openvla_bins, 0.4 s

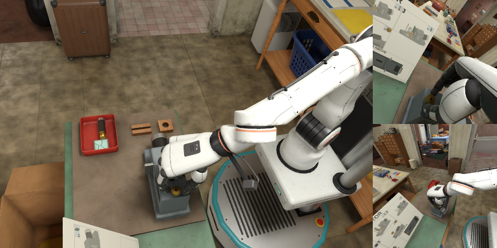R -28 170 779, -17 62 77, -98 -6 -17, 13, tips 24 42 177, 23 88 178, 10 64 89, -15 61 80, -31 59 72. Base. Camera 893, 11 -61 -78

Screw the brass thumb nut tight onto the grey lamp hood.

128 127 126 128 128 128 41 127 124 128 127 133 128 128 127 137 129 125 135 128 126 133 128 128 128
